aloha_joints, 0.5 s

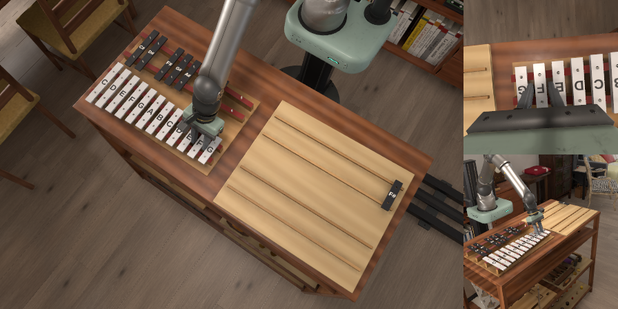R joints 16 37 13 99 -12 25 1, 648 -56 913, 34 1 -94, 3 -100 0, 30. Torso joints 522. Base. Camera 904 278 1942, -26 -21 -94, -59 81 -2
[0.286, 0.652, 0.235, 1.731, -0.208, 0.433, 0.021, 0.27, 0.522, 0.000, 0.000, 0.000]

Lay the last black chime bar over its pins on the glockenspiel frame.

[0.290, 0.642, 0.240, 1.729, -0.204, 0.445, 0.018, 0.26, 0.522, 0.000, 0.000, 0.000]
